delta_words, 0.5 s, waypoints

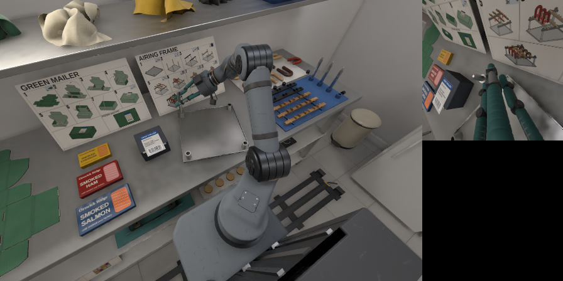R -159 561 653, -82 57 -3, -4 0 100, 28. Base. Camera 668, 0 81 59, 100 0 0

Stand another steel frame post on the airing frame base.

R down 1 away 1 tipaway 0 open 24 B500500500
